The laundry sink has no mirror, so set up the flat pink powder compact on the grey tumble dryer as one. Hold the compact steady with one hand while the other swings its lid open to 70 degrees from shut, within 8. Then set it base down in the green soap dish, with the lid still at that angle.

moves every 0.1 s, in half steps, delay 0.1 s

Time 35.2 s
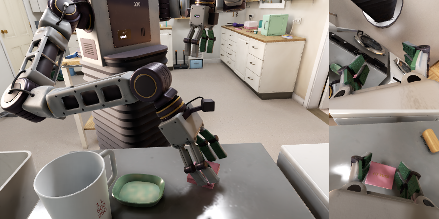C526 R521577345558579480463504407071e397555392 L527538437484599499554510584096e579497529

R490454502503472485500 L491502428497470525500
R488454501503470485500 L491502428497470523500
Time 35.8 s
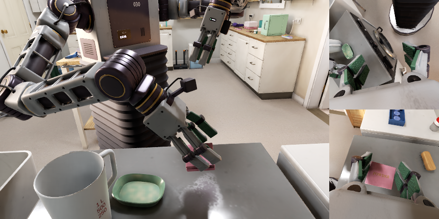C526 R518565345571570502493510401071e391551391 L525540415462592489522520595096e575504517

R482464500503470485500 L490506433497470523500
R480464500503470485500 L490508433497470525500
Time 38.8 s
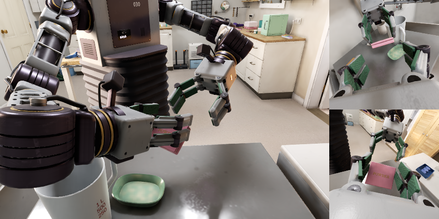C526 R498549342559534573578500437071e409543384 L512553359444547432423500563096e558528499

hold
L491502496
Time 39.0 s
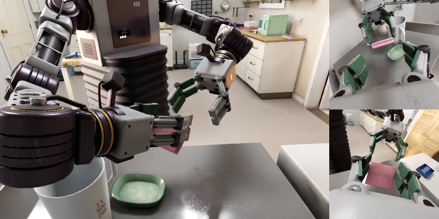C526 R498549342559534573578500437071e409543384 L512553359444547432423500563096e558528499

L481510488500500500497
L470520476
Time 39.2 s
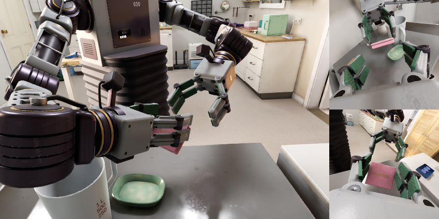C526 R498549342559534573578500437071e409543384 L510555357444547432423500564094e557528497

L465526469500498500495
L464524467
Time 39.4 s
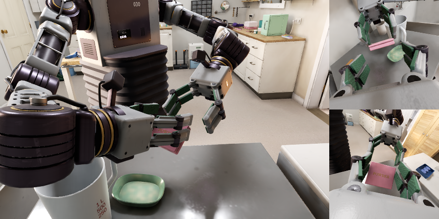C526 R498549342559534573578500437071e409543384 L507558353444547432423500563089e553529493

L471520471498498500497
L480512482
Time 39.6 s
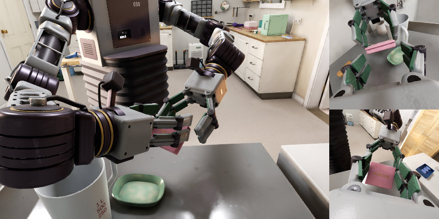C526 R498549342559534573578500437071e409543384 L503561349444547431422500563086e549530490

L488506490
hold
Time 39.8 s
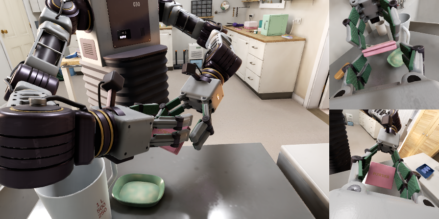C526 R498549342559534573578500437071e409543384 L502562348444547431422500563086e547530489

L498496502500500500500
L501496504
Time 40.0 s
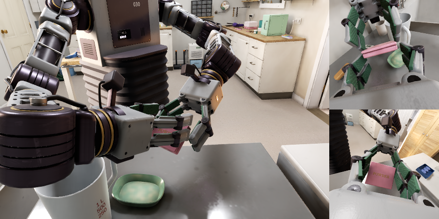C526 R498549342559534573578500437071e409543384 L502562348444547431422500563086e546530488

L499496504500500500460
L499496504500500500460
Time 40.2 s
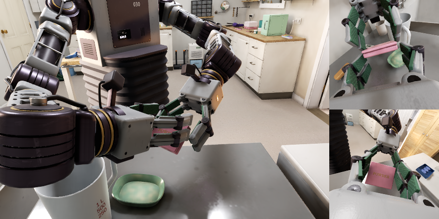C526 R498549342559534573578500437071e409543384 L502562348444547431422500563085e546530488

L501496504500500500460
L499496504500500500460
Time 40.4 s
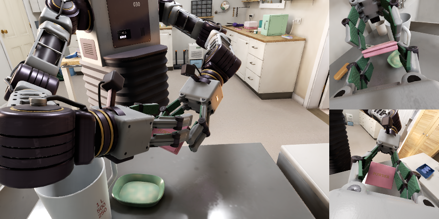C526 R498549342559534573578500437071e410543384 L502562348444547431422500563071e546530488

L497496505500500500490
R501494504496500503500 L497496505500500500490
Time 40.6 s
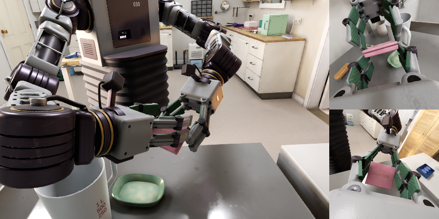C526 R498549342559534573578500438071e410543384 L502562348444547431422500563071e546530488

R503494505489502508500 L499496504500500500490
R504492507481502514500
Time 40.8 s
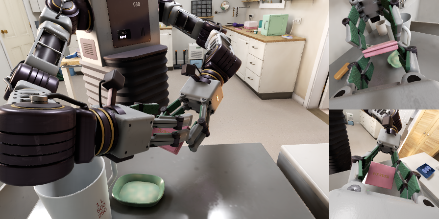C526 R499549342557540571578501437071e409542384 L502562348444547431422500563071e546530488

R504488507475500519500
R504486509472500522500e491468486 L496494503500500498500
